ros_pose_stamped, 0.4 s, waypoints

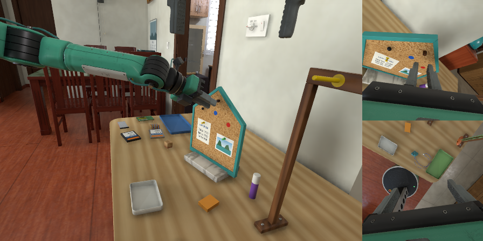R 373 -431 468, 0 0 -100, 0 -100 0, 110. L 742 -282 264, 66 -57 -48, -33 -80 50, 20. Camera 144 -509 446, 81 45 -37, 50 -86 5
right_pose: {position: {x: 0.3730, y: -0.4308, z: 0.4678}, orientation: {x: -1.000, y: 0.000, z: 0.001, w: 0.001}}
right_gripper: {position: 0.1100}
left_pose: {position: {x: 0.7420, y: -0.2825, z: 0.2642}, orientation: {x: 0.860, y: -0.043, z: 0.401, w: 0.313}}
left_gripper: {position: 0.0197}

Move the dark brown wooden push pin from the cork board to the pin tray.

right_pose: {position: {x: 0.3731, y: -0.4308, z: 0.4678}, orientation: {x: -1.000, y: 0.000, z: 0.000, w: 0.000}}
left_pose: {position: {x: 0.7712, y: -0.2940, z: 0.2669}, orientation: {x: 0.860, y: -0.039, z: 0.402, w: 0.311}}
